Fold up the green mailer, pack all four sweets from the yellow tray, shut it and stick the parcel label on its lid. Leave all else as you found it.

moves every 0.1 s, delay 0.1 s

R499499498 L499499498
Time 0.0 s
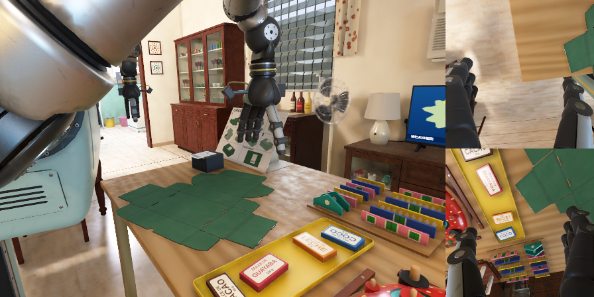C515 R529534398500600500462500592126t500425645i523574647m500574647r477574647e520448323 L403535544500600499538500407126t500576645i523426647m500426647r477426647e380453472

R499497498 L499497498
R499491499e500493502 L499491499e502493502
R500484499e500484503 L500483499e502485502
R500478498e499479502 L500476498e502479502
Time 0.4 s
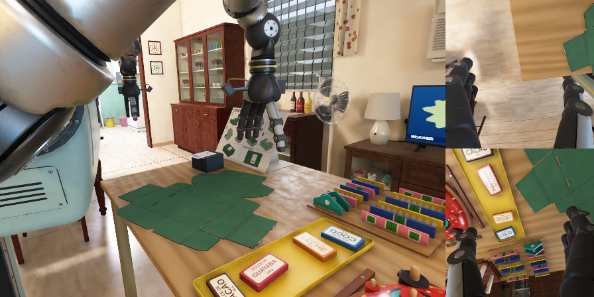C515 R529530398500600500462500592126t500425645i523574647m500574647r477574647e520445323 L403532544500600499538500407126t500576645i523426647m500426647r477426647e380449472

R499473498e498478502 L499473497e504478501
R499474499e498478502 L499474498e503478501
R499478499e499479503 L500477499e502480502
R499479499e500480502 L500479499e502480502
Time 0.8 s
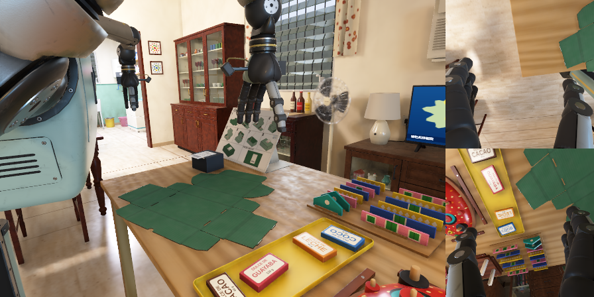C515 R529520398500600500462500592126t500425645i523574647m500574647r477574647e520435323 L403521544500600499538500407126t500576645i523426647m500426647r477426647e380440472

R500479499e500480502 L499479499e502480502
R500479498e500479502 L499478498e502480501
R499478498e500479502 L499478498e501480501
R499481498e501481502 L499481498e500481502
